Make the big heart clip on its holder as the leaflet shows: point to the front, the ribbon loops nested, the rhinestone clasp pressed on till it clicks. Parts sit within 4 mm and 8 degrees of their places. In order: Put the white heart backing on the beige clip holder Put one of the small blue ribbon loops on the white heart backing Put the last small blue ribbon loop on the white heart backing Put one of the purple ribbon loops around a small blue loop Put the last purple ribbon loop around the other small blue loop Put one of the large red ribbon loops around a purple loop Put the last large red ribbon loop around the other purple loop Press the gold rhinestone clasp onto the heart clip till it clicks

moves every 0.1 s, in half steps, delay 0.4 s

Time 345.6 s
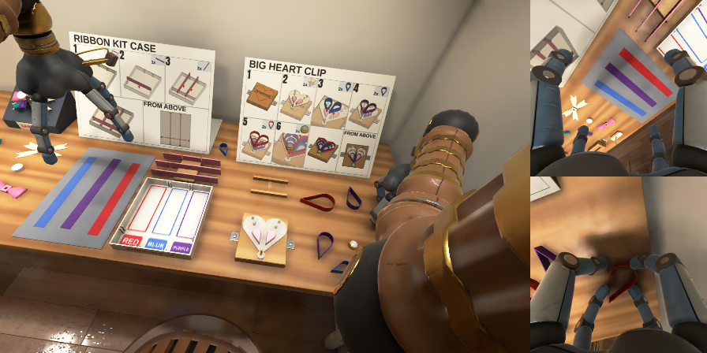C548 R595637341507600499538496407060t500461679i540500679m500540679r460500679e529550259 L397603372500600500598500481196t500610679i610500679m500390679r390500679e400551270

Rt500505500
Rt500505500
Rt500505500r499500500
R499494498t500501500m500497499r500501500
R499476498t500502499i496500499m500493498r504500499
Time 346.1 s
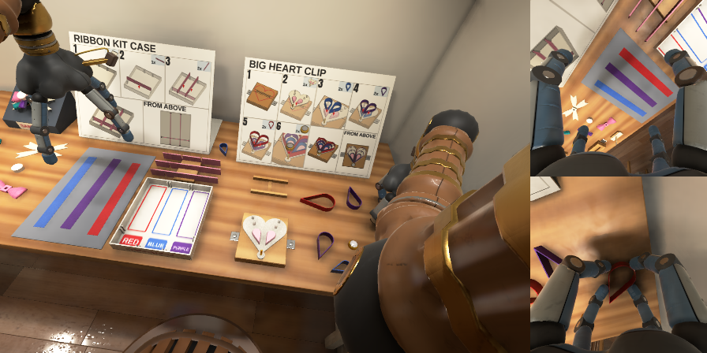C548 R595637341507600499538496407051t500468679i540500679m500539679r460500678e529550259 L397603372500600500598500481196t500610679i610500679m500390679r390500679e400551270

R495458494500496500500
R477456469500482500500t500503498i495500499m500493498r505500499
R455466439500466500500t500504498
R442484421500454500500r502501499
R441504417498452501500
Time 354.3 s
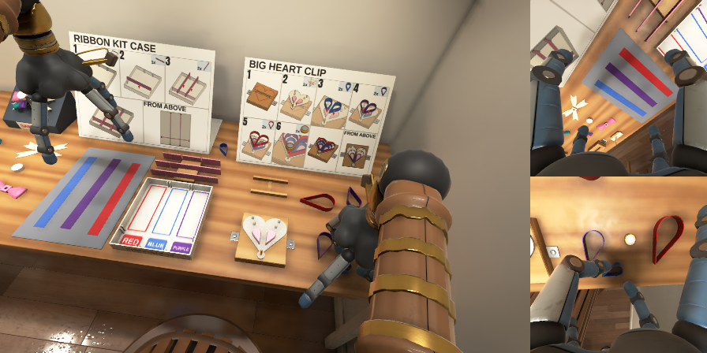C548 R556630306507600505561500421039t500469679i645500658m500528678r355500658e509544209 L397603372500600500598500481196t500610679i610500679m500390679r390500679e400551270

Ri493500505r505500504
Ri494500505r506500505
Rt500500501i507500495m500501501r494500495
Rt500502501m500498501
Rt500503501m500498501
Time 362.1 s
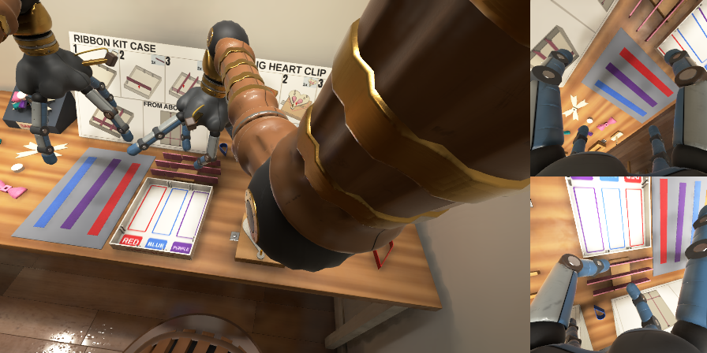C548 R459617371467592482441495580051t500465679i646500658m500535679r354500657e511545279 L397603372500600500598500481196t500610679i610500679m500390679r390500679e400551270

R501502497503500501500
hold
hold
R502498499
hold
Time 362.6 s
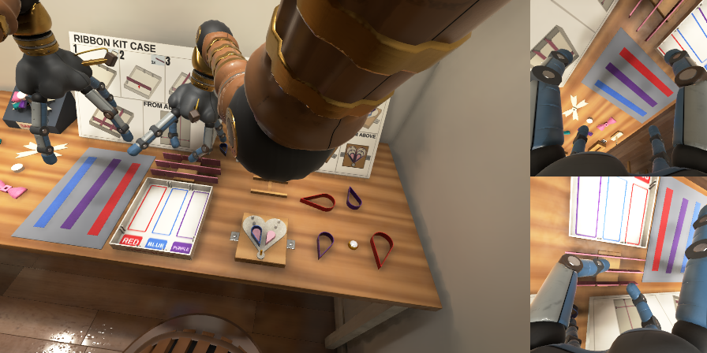C548 R453620377468591473426494566051t500465679i646500658m500535679r354500657e505538297 L397603372500600500598500481196t500610679i610500679m500390679r390500679e400551269

R504498498
hold
hold
hold
R503512497
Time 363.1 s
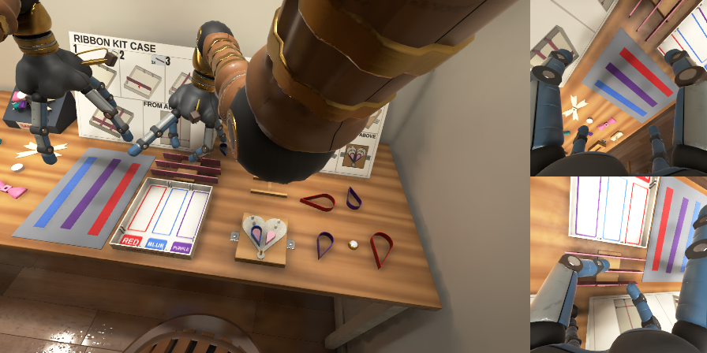C548 R453621377468591474426493567051t500465679i646500658m500535679r354500657e505538297 L397603372500600500598500481196t500610679i610500679m500390679r390500679e400551269

R502526495
R502530495
R502524495
R511514480
R520504461
R526500447
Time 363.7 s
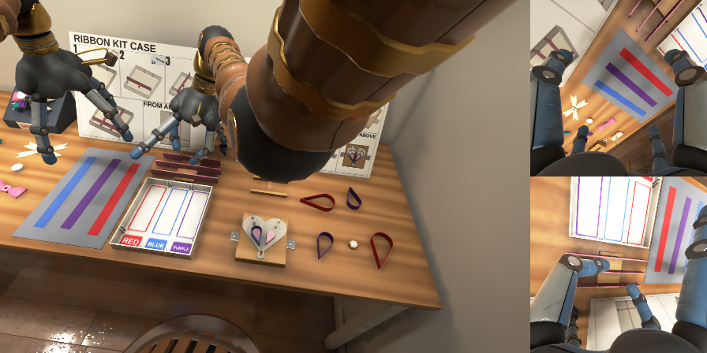C548 R453624376468591474426493567051t500465679i646500658m500535679r354500657e505538297 L397603372500600500598500481196t500610679i610500679m500390679r390500679e400551269

R528498441
R528500439
R523500439
R518500437
R513500437
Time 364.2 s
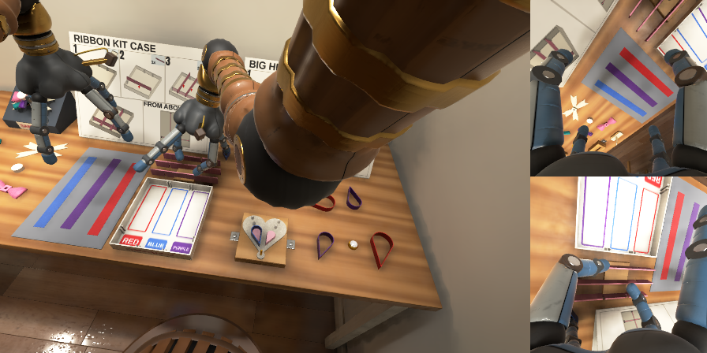C548 R456627370468591474426493567051t500465679i646500658m500535679r354500657e508541290 L397603372500600500598500481196t500610679i610500679m500390679r390500679e400551269

R513500435
R512500433
R513500435
R513500435
R513500435
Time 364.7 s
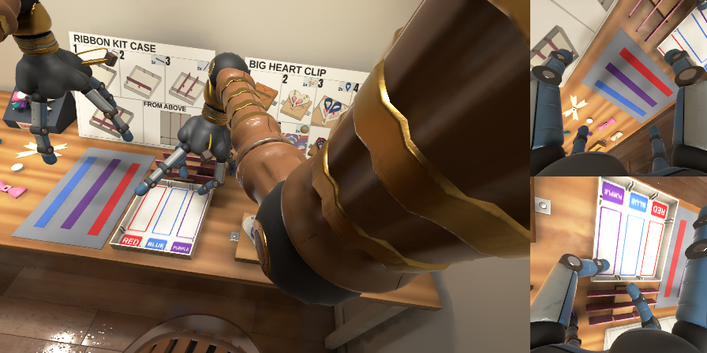C548 R462627353468591475426493567051t500465679i646500658m500535679r354500657e513548272 L397603372500600500598500481196t500610679i610500679m500390679r390500679e400551270

R512500438
R510498443
R509496452
R506484475
R504470498499500498500
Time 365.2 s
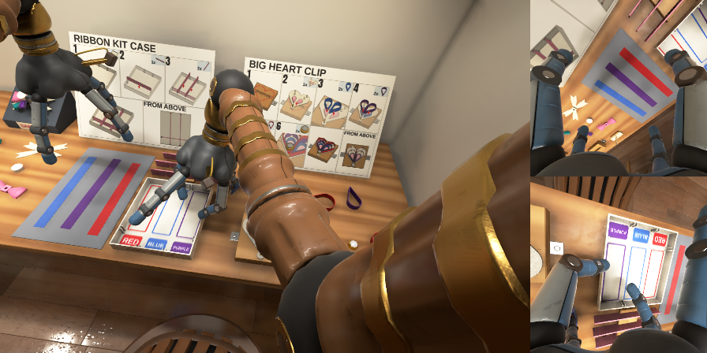C548 R465627336468591474426493567051t500465679i646500658m500535679r354500657e518550255 L397603372500600500598500481196t500610679i610500679m500390679r390500679e400551270

R516468521503500492500
R532476538511498486500
R550490557517498479500
R560504570521498473500
R564510574524498471500
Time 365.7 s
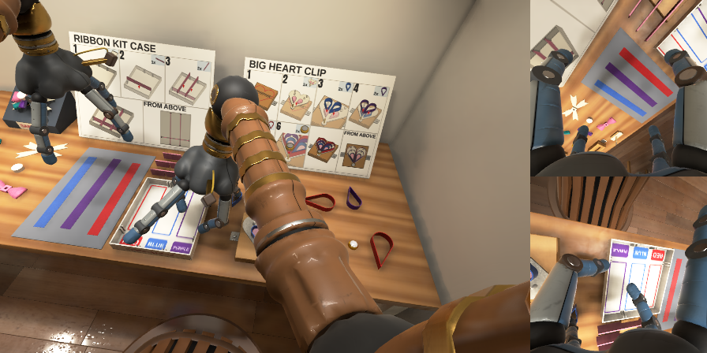C548 R467624327468591474426493567051t500465679i646500658m500535679r354500657e520551246 L397603372500600500598500481196t500610679i610500679m500390679r390500679e400551270

R562512569524498471500
R550508557521500478500
R533504540514500483500
R517502519
hold
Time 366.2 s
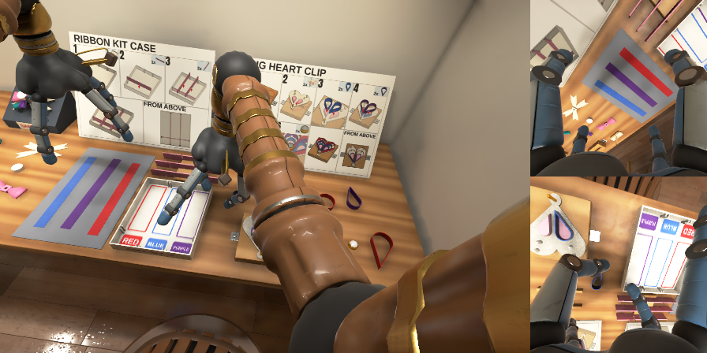C548 R481622344487599489424497565051t500465679i646500658m500535679r354500657e519551251 L397603372500600500598500481196t500610679i610500679m500390679r390500679e400551270

hold
R501500497502500499500
hold
Rt500502500m500497500
R502504499499500503500t500504500m500494500
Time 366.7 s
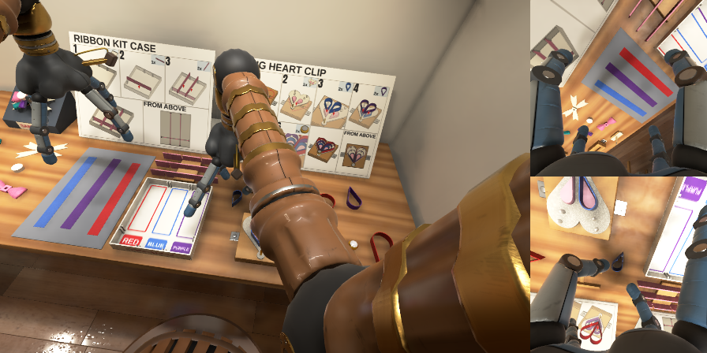C548 R489624354500600499424500564051t500465679i646500658m500535679r354500657e518551254 L397603372500600500598500481196t500610679i610500679m500390679r390500679e400551270

R503512501495500504500t500504500
R505514502494502505500t500504500
R505514502495502504500t500502499m500496498r501500501
R505514502495500504500t500502499i497500502m500495498r505500505
R505514502495500504500t500501500i500500499m500498499r500499500
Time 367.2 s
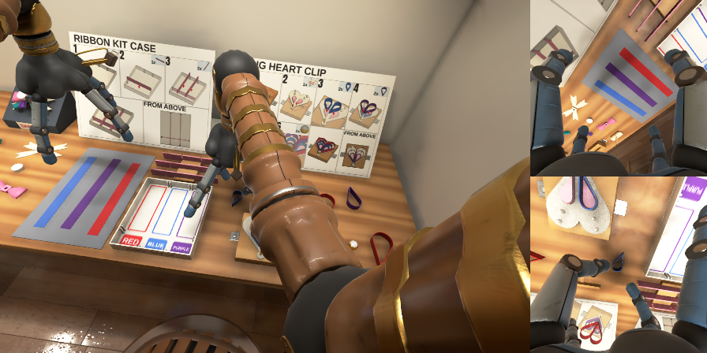C548 R489624353500600499424500564047t500466679i646500658m500533679r354500657e518551254 L397603372500600500598500481196t500610679i610500679m500390679r390500679e400551270

R505512502496500506500t500501500i499500501m500497499r503500502
R505514502496500506500t500501500i496500504r503500502
R503520501497502503500r506500505
R502528499i495500504r506500505
R501530497500500500500t500500501i504500496m500504502r495500496
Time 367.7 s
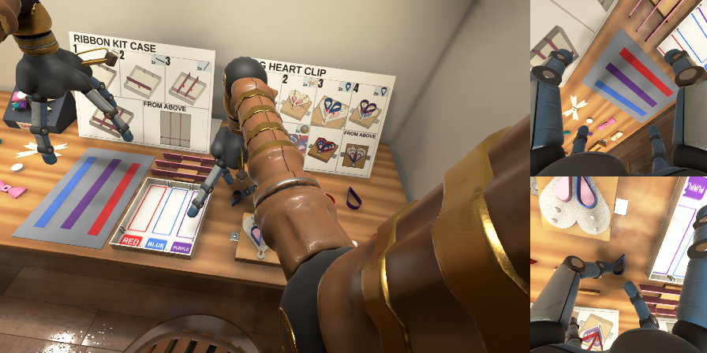C548 R490629354495600494424500565036t500470678i643500660m500526678r357500660e518550257 L397603372500600500598500481196t500610679i610500679m500390679r390500679e400551270

R501526497
R500514496
hold
hold
hold
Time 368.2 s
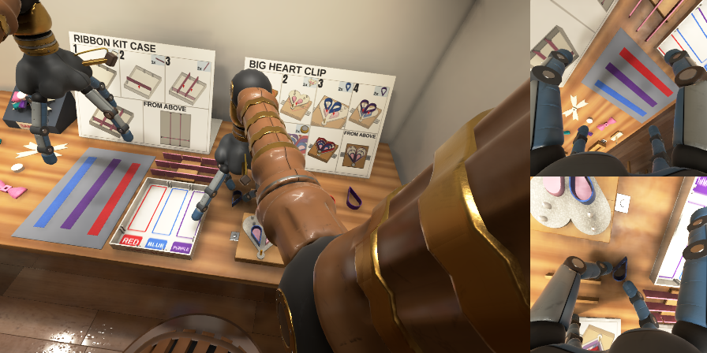C548 R491635355493599491424500565035t500471678i640500663m500525677r361500664e517550260 L397603372500600500598500481196t500610679i610500679m500390679r390500679e400551270

hold
Rt500503500m500497500
Rt500505500m500495500
Rt500505500m500494500
Rt500505500m500494500
Rt500505500m500494500
Rt500505500m500494500
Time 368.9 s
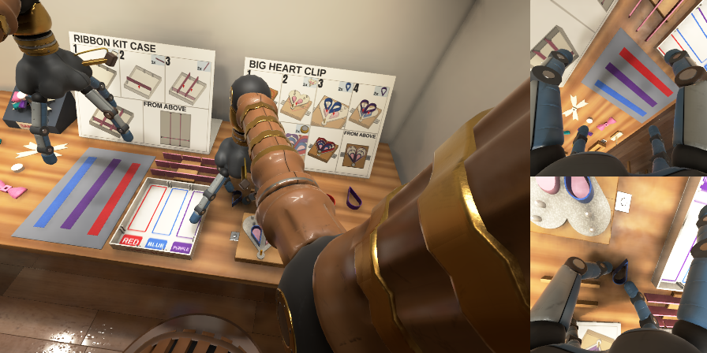C548 R491637355493599492424500565038t500471679i646500658m500529679r354500658e517550260 L397603372500600500598500481196t500610679i610500679m500390679r390500679e400551270

Rt500501500m500497500
Rt500503498i498500502m500495497r502500502
R502496499i495500505r505500504
R502478499t500505498i493500506m500493497
R501456497i493500505m500494498r504500503
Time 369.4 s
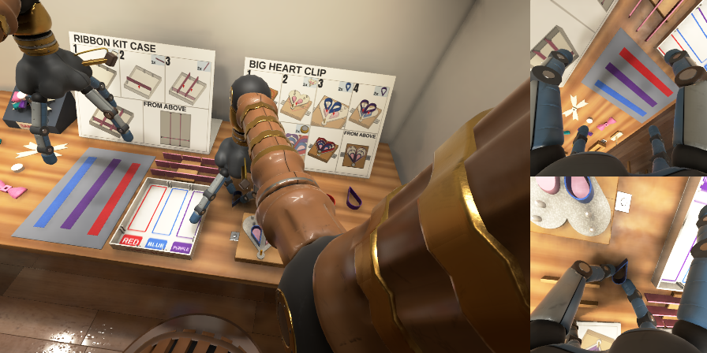C548 R491637355493599492424500565023t500479680i646500658m500521680r354500658e517550260 L397603372500600500598500481196t500610679i610500679m500390679r390500679e400551270

R502438495i497500502r506500504
R508432488i496500503r506500504
R530448458500506500500
R553472423498512501500
R567490404498514501500
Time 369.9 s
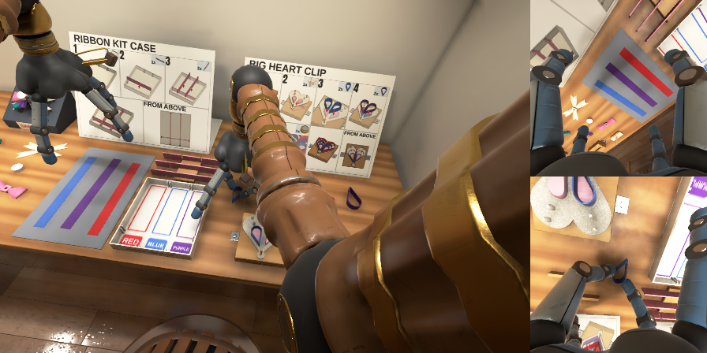C548 R491631355493599492424500565022t500479679i638500664m500521680r360500662e518550259 L397603372500600500598500481196t500610679i610500679m500390679r390500679e400551270

R569498399499514498500e528496402
R568504402499514498500
R561508411498512501500
R541520444498508501500
R516530477
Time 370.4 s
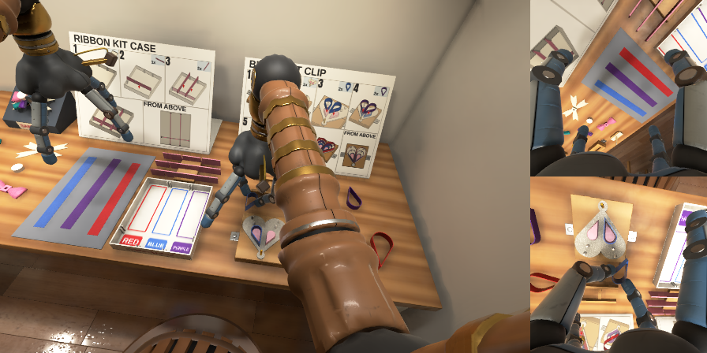C548 R502621338492599493430499571022t500479679i635500666m500521680r365500666e522551243 L397603372500600500598500481196t500610679i610500679m500390679r390500679e400551270

R504522494
hold
hold
hold
hold
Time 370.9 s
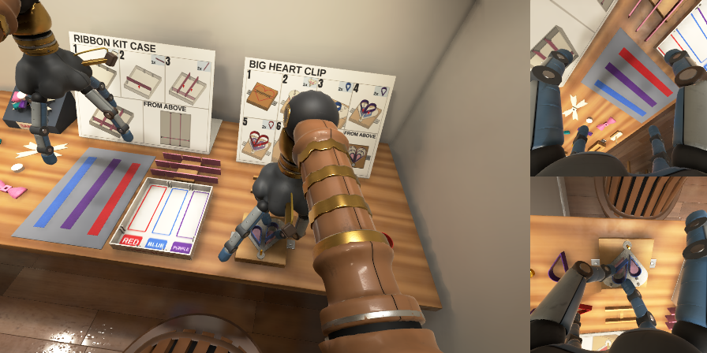C548 R513626323491599493435500576022t500479679i635500666m500521680r365500666e526548224 L397603372500600500598500481196t500610679i610500679m500390679r390500679e400551270

hold
R499500498
hold
R499500498
hold
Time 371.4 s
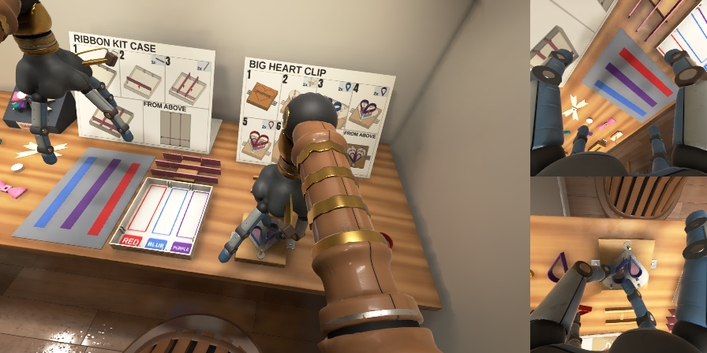C548 R513626323491599493435500576022t500479679i635500666m500521680r365500666e526548224 L397603372500600500598500481196t500610679i610500679m500390679r390500679e400551270

hold
R499500498500496500500
R499502498500490500500
R499510498
R499516498
R501516497
R501514497
R499510498
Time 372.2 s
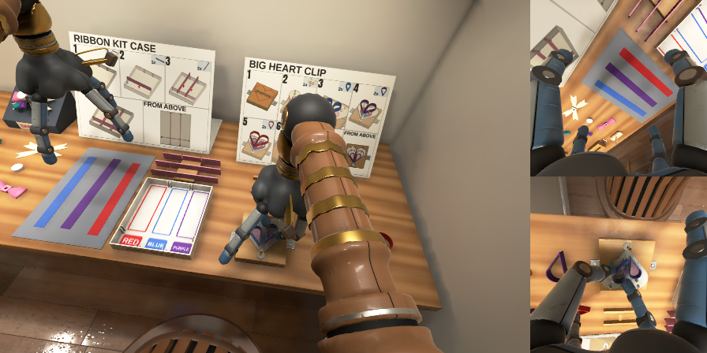C548 R513627323492599492433500574022t500479679i635500666m500521680r365500666e526549225 L397603372500600500598500481196t500610679i610500679m500390679r390500679e400551270

R499506498
hold
R501500497
R501500497i499500500m500493496r501500501
hold
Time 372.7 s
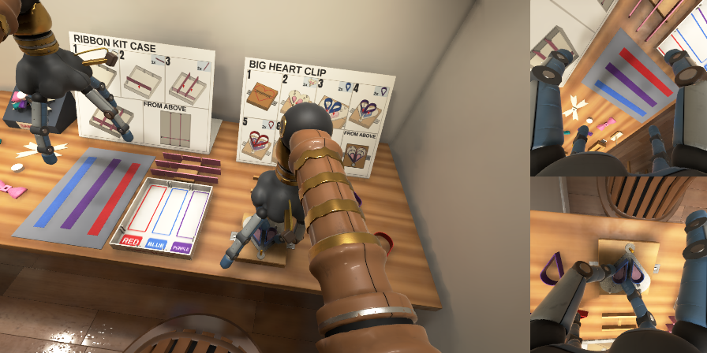C548 R513631323492599492432500573022t500479679i635500666m500521680r365500666e526549225 L397603372500600500598500481196t500610679i610500679m500390679r390500679e400551270

hold
Rt500504499m500494498
Rt500502499m500498499
Rt500500499m500501500
Rt500499500
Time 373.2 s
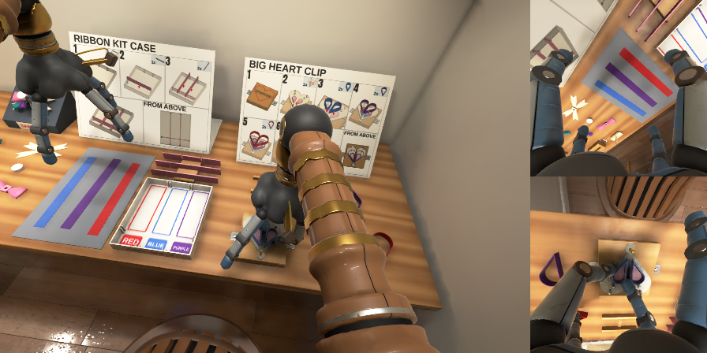C548 R513631323492599492432500573022t500479680i634500667m500521679r366500666e526549225 L397603372500600500598500481196t500610679i610500679m500390679r390500679e400551270

Rt500498500m500502500
Rt500497500m500502500
Rt500495500i501500500m500505500r499500499
Rt500491499i506500496m500509499r494500495
Rt500490499i509500494m500511499r491500493
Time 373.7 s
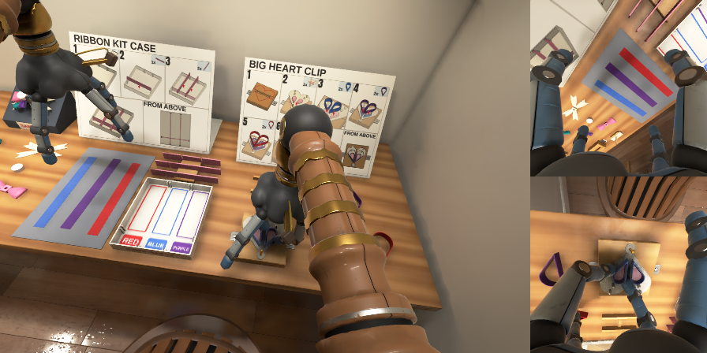C548 R513631323492599492432500573025t500478680i634500666m500522680r366500667e526549225 L397603372500600500598500481196t500610679i610500679m500390679r390500679e400551270

Ri508500493
Ri506500495m500505500r494500496
Rt500499500i504500497r496500497
hold
R499482498r499500499
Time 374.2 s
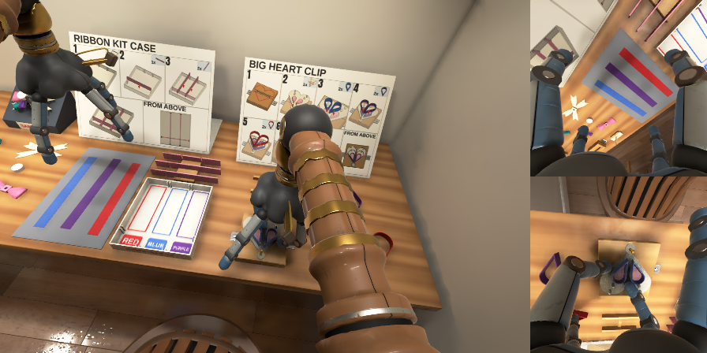C548 R513631323492599492432500573044t500468679i641500662m500531679r360500662e526549225 L397603372500600500598500481196t500610679i610500679m500390679r390500679e400551270

R504464498
R532462499503500497500i502500498
R567470498505500496500
R594482500506500495500
R607494498506500493500
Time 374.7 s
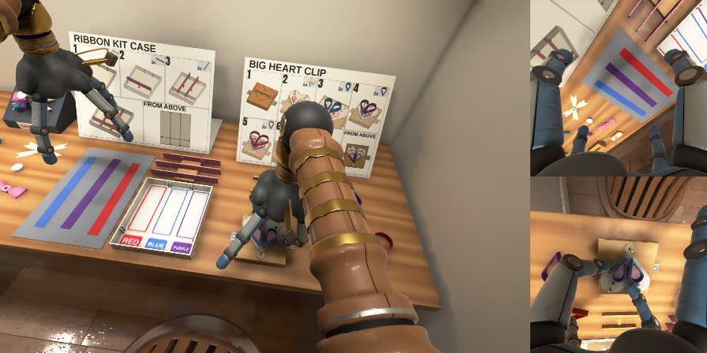C548 R513629323492599492432500573050t500465679i644500659m500534679r355500658e526549225 L397603372500600500598500481196t500610679i610500679m500390679r390500679e400551270

R607502498505500491500
R602506498507500490500
R569518498
R530530498503500497500
R506526499
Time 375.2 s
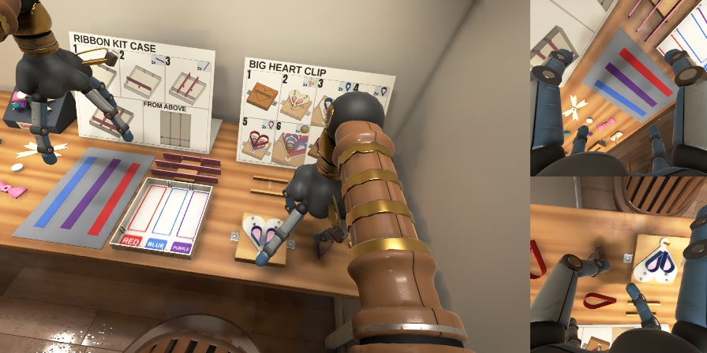C548 R535623323496600497432500573050t500465679i644500659m500534679r355500658e527548222 L397603372500600500598500481196t500610679i610500679m500390679r390500679e400551270

hold
R499500498
hold
R499500498
R499514498
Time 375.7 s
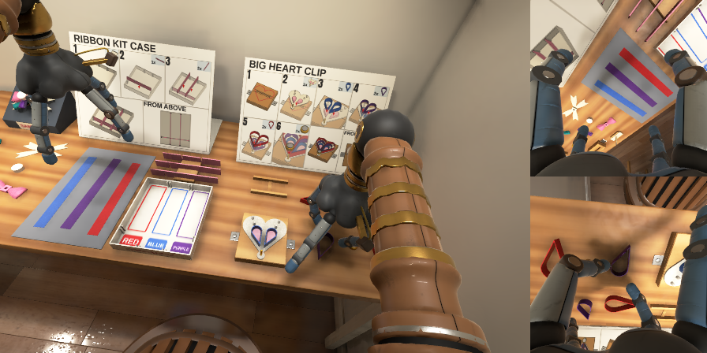C548 R547629323499600500432500573050t500465679i644500659m500534679r355500658e527548222 L397603372500600500598500481196t500610679i610500679m500390679r390500679e400551270

R501530497
R501536497
R499536498
R499522498
R499506498
hold
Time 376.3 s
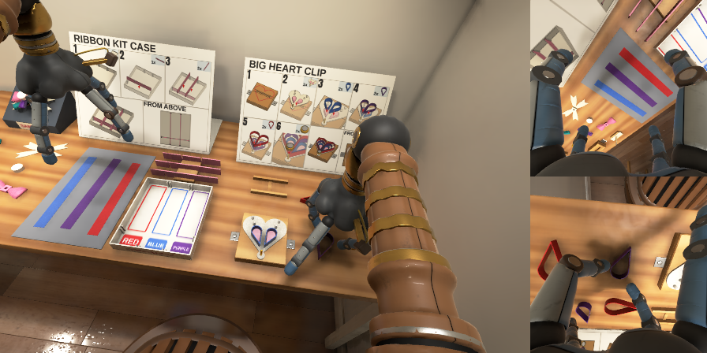C548 R547632323500600500432500573050t500465679i644500659m500534679r355500658e527548222 L397603372500600500598500481196t500610679i610500679m500390679r390500679e400551270

hold
Rt500501500i502500498m500498500
Rt500505500m500495500
hold
Rt500505500m500495500
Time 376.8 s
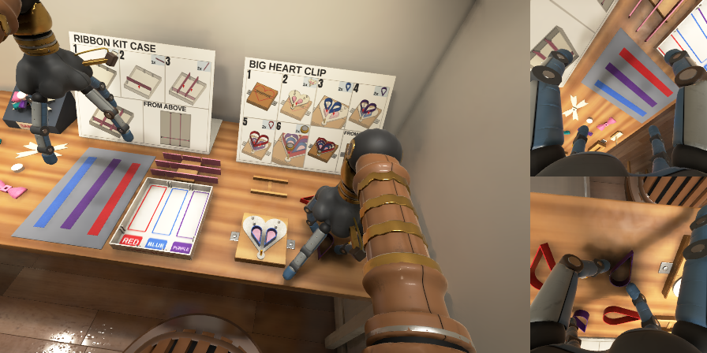C548 R547637323500600500432500573050t500465679i644500659m500534679r355500658e527548223 L397603372500600500598500481196t500610679i610500679m500390679r390500679e400551270

Rt500505500m500495500
Rt500504500m500495500
Rt500505500m500495500
Rt500502499i502500498m500496498r501500501
Ri499500501r505500504
R499484498i498500502m500496497r507500506
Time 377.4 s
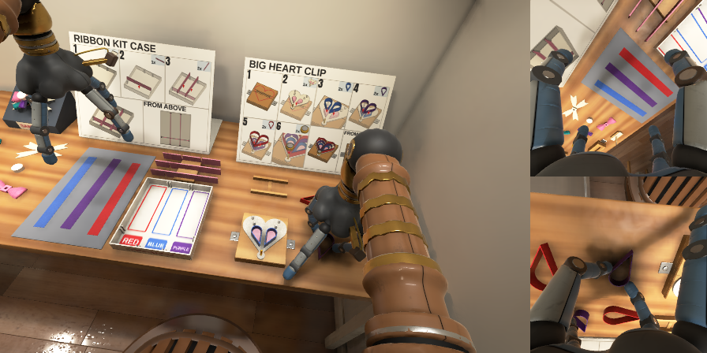C548 R547637323500600500432500573038t500471679i643500660m500529679r355500658e527548223 L397603372500600500598500481196t500610679i610500679m500390679r390500679e400551270

R500464500i498500502r507500506
R499446498i498500502r506500505
R497436497
R467446499500502500500
R431464502
R408480504500504500500
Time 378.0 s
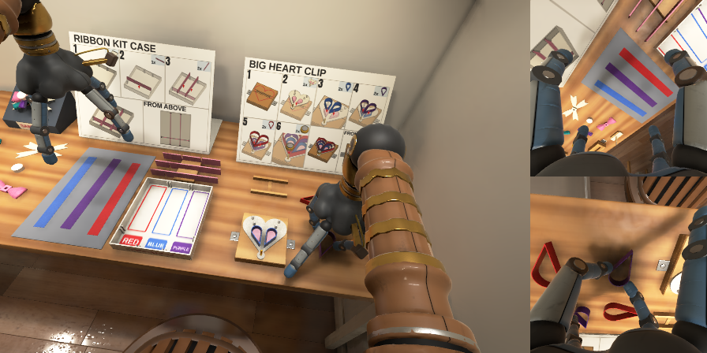C548 R547633323500600500432500573036t500472679i642500662m500527679r360500663e527548222 L397603372500600500598500481196t500610679i610500679m500390679r390500679e400551270

R394492504498506501500
R394500504498504501500t500503498m500498499
R402506502500504500500
R435516501
R471526500
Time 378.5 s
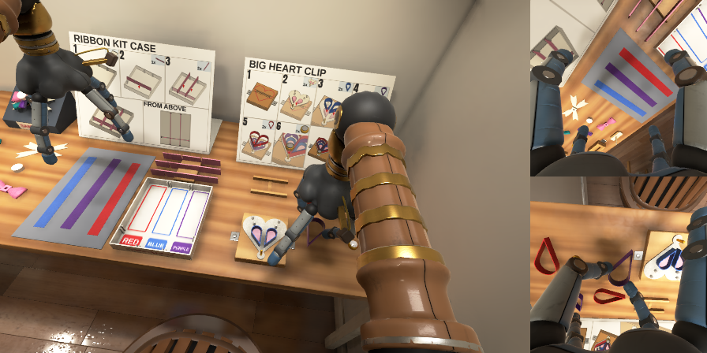C548 R535622324500600501433500575036t500472679i640500663m500527678r364500666e527547220 L397603372500600500598500481196t500610679i610500679m500390679r390500679e400551270

R495522498
hold
hold
hold
R500500500500496500500
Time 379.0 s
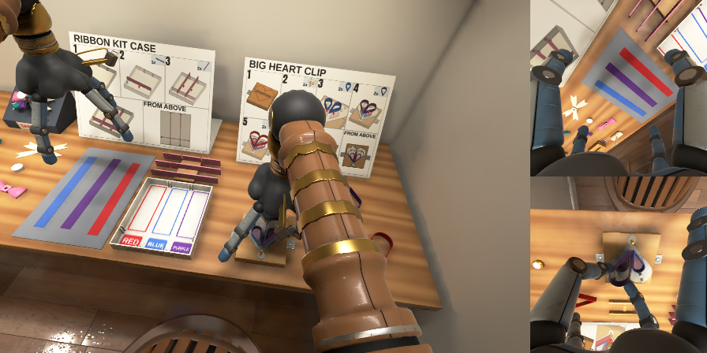C548 R514625325501600500436501577036t500473678i640500663m500528679r364500666e526548222 L397603372500600500598500481196t500610679i610500679m500390679r390500679e400551270

R500504500500494500500
R499506498
R499508498
R501508502
R503506503
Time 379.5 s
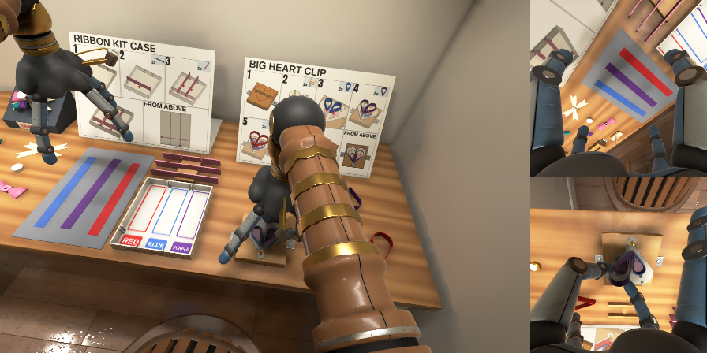C548 R514626325500600500435500576036t500473678i640500663m500528679r364500666e526548222 L397603372500600500598500481196t500610679i610500679m500390679r390500679e400551270

R503508501
R500512500
R500512500
R501510497
R501506497
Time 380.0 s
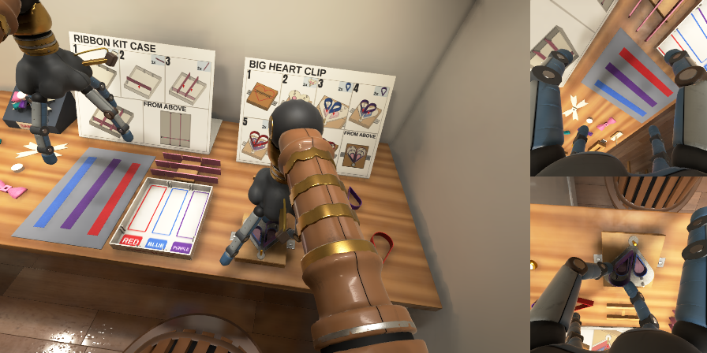C548 R514628325500600500434501575036t500473678i640500663m500528679r364500666e526548222 L397603372500600500598500481196t500610679i610500679m500390679r390500679e400551270

hold
hold
Rt500501500
Rm500499500
Rt500499500m500501500
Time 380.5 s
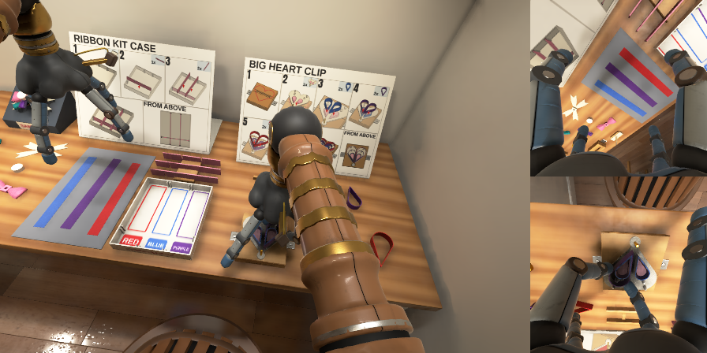C548 R514631325500600500434501575036t500473678i640500663m500528679r364500666e526548223 L397603372500600500598500481196t500610679i610500679m500390679r390500679e400551270

Rt500499500m500502500
Rt500498500m500502500
Rt500497500m500503500
Rt500495500i501500499m500506500r498500499
Rt500495500i504500497r494500496
Ri505500496r493500494
Rt500498500i505500496r494500494
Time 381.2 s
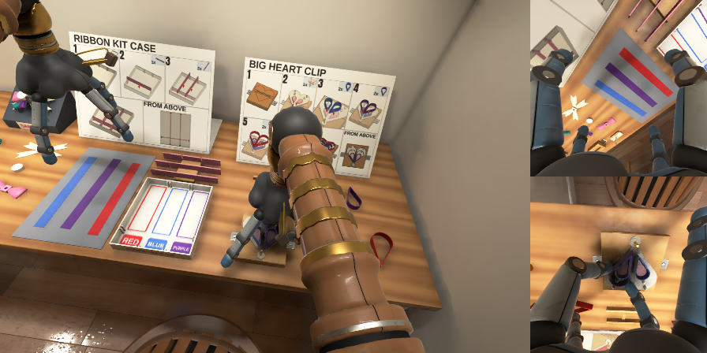C548 R514631325500600500434500575039t500471679i640500663m500530679r364500666e526548223 L397603372500600500598500481196t500610679i610500679m500390679r390500679e400551270

R499494498r495500496
R501476497i502500498
R507458501500494500500r495500496
R540462517502470499500i502500498r495500496
R576474534502446499500i503500497
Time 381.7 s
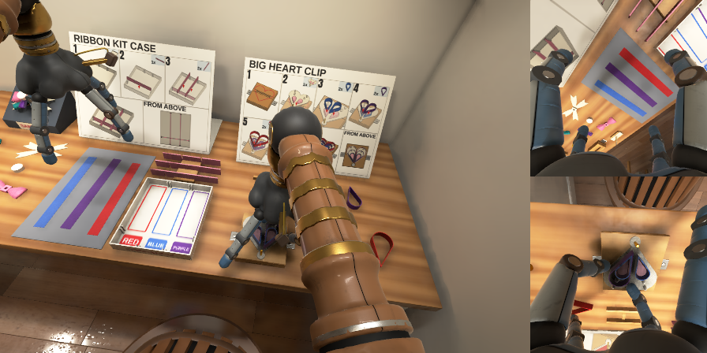C548 R514631325500600500434500575050t500465679i644500659m500535679r360500663e526548223 L397603372500600500598500481196t500610679i610500679m500390679r390500679e400551270

R594488543502436499500
R595496545504434498500
R593500542505434498500
R590498541505434498500
R588498540505436498500
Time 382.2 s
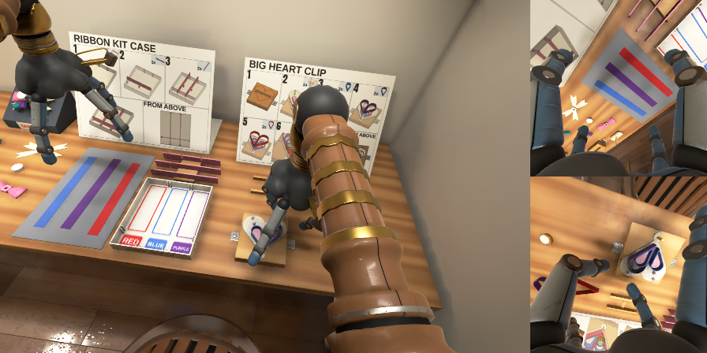C548 R526623331500600501416500554051t500465679i644500660m500535679r355500659e527549225 L397603372500600500598500481196t500610679i610500679m500390679r390500679e400551270

R588498540505438498500
R588498540505440498500
R585500539504442498500
R582500536504444498500
R571506532504450498500
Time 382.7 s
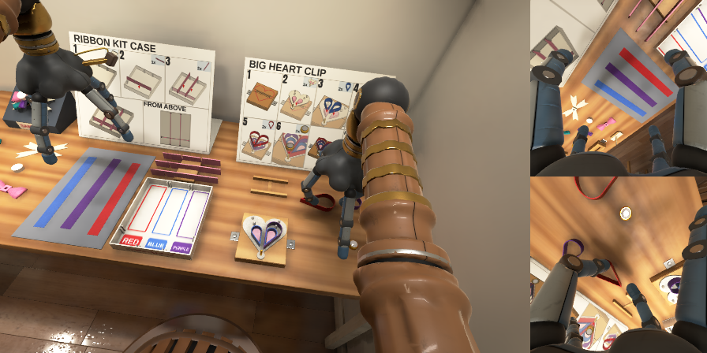C548 R551623343499600505400499493051t500465679i643500660m500535679r356500659e528550237 L397603372500600500598500481196t500610679i610500679m500390679r390500679e400551270

R544524520504468498500
R519532509502486499500
R506520499
hold
hold
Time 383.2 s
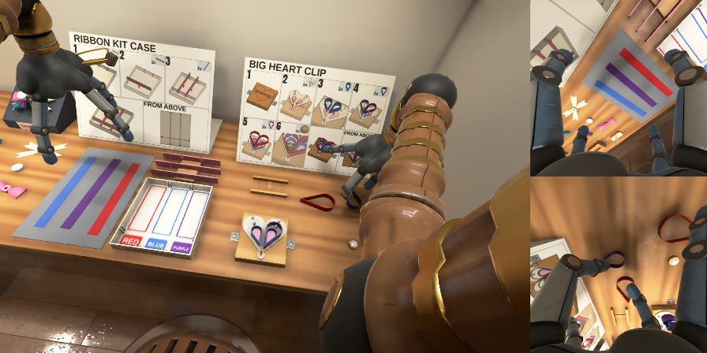C548 R572625353494600506417499445051t500465679i643500660m500535679r356500659e525550256 L397603372500600500598500481196t500610679i610500679m500390679r390500679e400551270

hold
R497516499
R498534501
R500540500
R499534498
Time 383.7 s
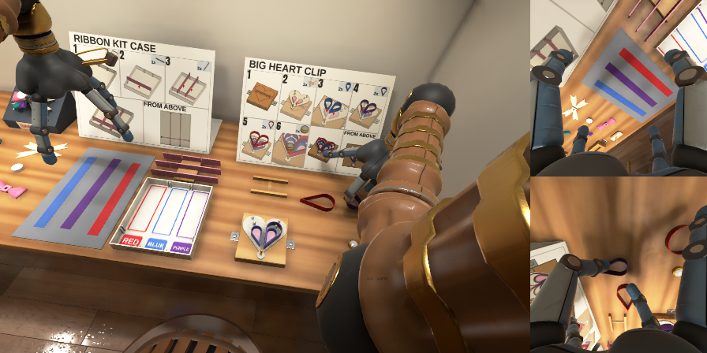C548 R573629353494600507418499442051t500465679i643500660m500535679r356500659e525550259 L397603372500600500598500481196t500610679i610500679m500390679r390500679e400551270

R499518498
hold
R499498498
hold
Rt500502500i503500498m500497500
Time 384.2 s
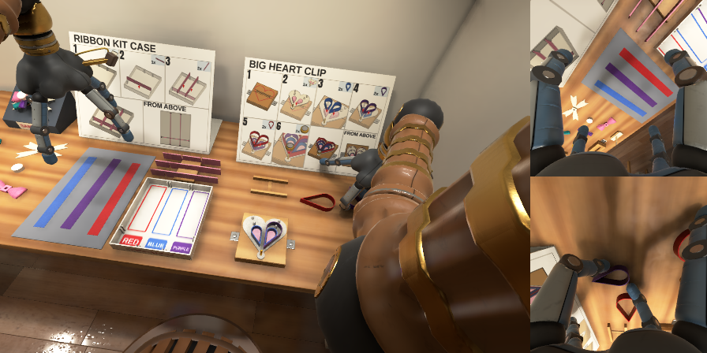C548 R573637354494600506418499442051t500465679i643500660m500535679r356500659e525550260 L397603372500600500598500481196t500610679i610500679m500390679r390500679e400551270

Rt500504500m500495500
Rt500504500
Rt500504500m500495500
Rt500504500m500495500
Rt500504500m500495500
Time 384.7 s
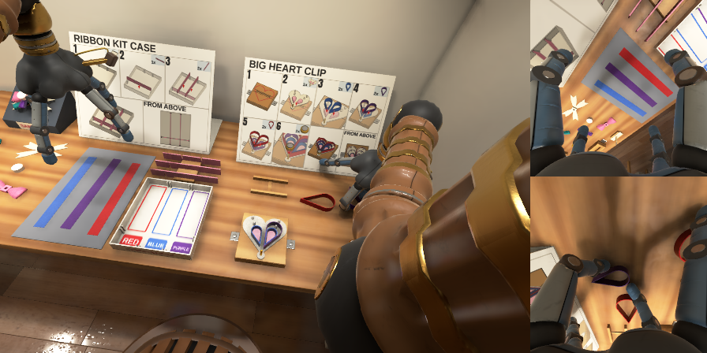C548 R573637354495600507418499442049t500466679i644500659m500534679r356500659e525550260 L397603372500600500598500481196t500610679i610500679m500390679r390500679e400551270

Rt500504500m500495500
Rt500501500m500498499
R499496498t500502499i496500504m500496498r501500501
R499478498i494500505r503500502
R499456498t500504498i492500506m500494498r503500503
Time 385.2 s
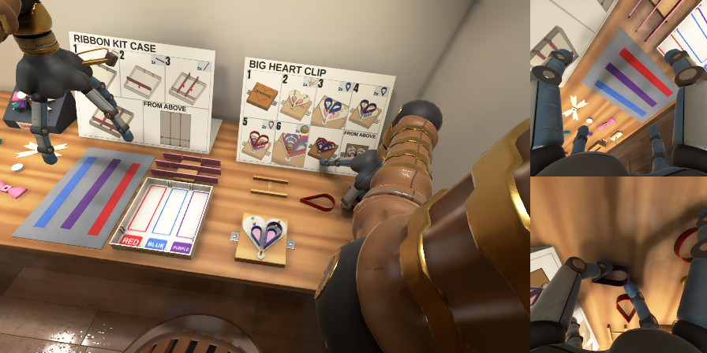C548 R573637354495600507418499442037t500472679i646500657m500528679r356500659e525550260 L397603372500600500598500481196t500610679i610500679m500390679r390500679e400551270

R498440496500502500500i496500504m500495498r503500502
R493434494500508500500i495500504r505500504
R473450488500530500500
R452470482500556500500r505500504
R446488476498566501500
